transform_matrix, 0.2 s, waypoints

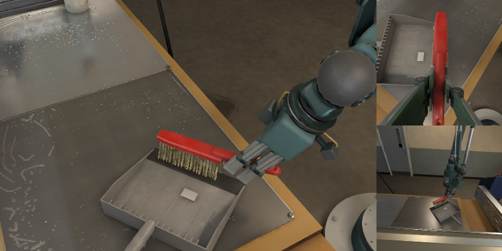R 613 463 91, 45 -7 -89, -16 -99 0, 21. Camera 561 1000 714, 22 -69 -69, -96 -30 -1
matrix: 0.877 -0.164 0.452 0.613 -0.147 -0.986 -0.072 0.463 0.458 -0.003 -0.889 0.091; gripper: 0.021

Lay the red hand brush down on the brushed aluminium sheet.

matrix: 0.869 -0.168 0.466 0.641 -0.147 -0.986 -0.080 0.427 0.473 0.000 -0.881 0.094; gripper: 0.000
